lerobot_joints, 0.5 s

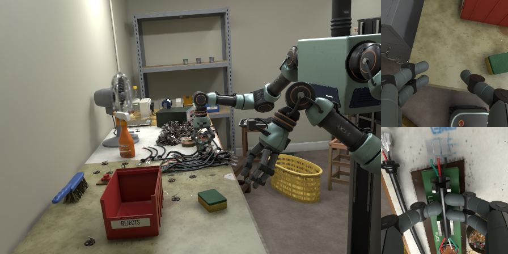R joints 12 49 87 50 -100 8, 456 -509 21, -1 2 -100, 98 -18 -1, 3, tips 0 -12 129, 12 8 131, -12 9 130. L joints 9 38 133 37 -99 115, 496 307 172, 56 -4 -83, -3 -100 3, 47, tips 0 33 145, 12 -31 146, -12 -31 146. Torso joints 631. Base. Camera 756 1077 502, -15 -96 -23, -98 17 -7
{"right_j1.pos": 12.0, "right_j2.pos": 48.9, "right_j3.pos": 87.1, "right_j4.pos": 49.6, "right_j5.pos": -100.4, "right_j6.pos": 8.2, "right_grip.pos": 3, "right_thumb_x.pos": 0.0, "right_thumb_y.pos": -11.5, "right_thumb_z.pos": 129.3, "right_index_x.pos": 11.5, "right_index_y.pos": 8.4, "right_index_z.pos": 130.9, "right_middle_x.pos": -11.5, "right_middle_y.pos": 9.3, "right_middle_z.pos": 129.9, "left_j1.pos": 8.9, "left_j2.pos": 38.2, "left_j3.pos": 133.2, "left_j4.pos": 36.5, "left_j5.pos": -99.0, "left_j6.pos": 115.5, "left_grip.pos": 37, "left_thumb_x.pos": 0.0, "left_thumb_y.pos": 32.7, "left_thumb_z.pos": 145.2, "left_index_x.pos": 11.5, "left_index_y.pos": -31.0, "left_index_z.pos": 146.4, "left_middle_x.pos": -11.5, "left_middle_y.pos": -31.0, "left_middle_z.pos": 146.4, "t1.pos": 630.9, "forward.pos": 0.0, "left.pos": 0.0, "turn_left.pos": 0.0}

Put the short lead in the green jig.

{"right_j1.pos": 11.8, "right_j2.pos": 48.9, "right_j3.pos": 87.1, "right_j4.pos": 49.6, "right_j5.pos": -100.2, "right_j6.pos": 8.2, "right_grip.pos": 14, "right_thumb_x.pos": 0.0, "right_thumb_y.pos": -18.4, "right_thumb_z.pos": 129.0, "right_index_x.pos": 11.5, "right_index_y.pos": 17.4, "right_index_z.pos": 130.6, "right_middle_x.pos": -11.5, "right_middle_y.pos": 16.6, "right_middle_z.pos": 130.1, "left_j1.pos": 8.9, "left_j2.pos": 38.2, "left_j3.pos": 133.2, "left_j4.pos": 36.6, "left_j5.pos": -99.0, "left_j6.pos": 115.5, "left_grip.pos": 37, "left_thumb_x.pos": 0.0, "left_thumb_y.pos": 32.6, "left_thumb_z.pos": 145.3, "left_index_x.pos": 11.5, "left_index_y.pos": -31.4, "left_index_z.pos": 146.3, "left_middle_x.pos": -11.5, "left_middle_y.pos": -31.4, "left_middle_z.pos": 146.3, "t1.pos": 630.9, "forward.pos": 0.2, "left.pos": 0.0, "turn_left.pos": 0.0}
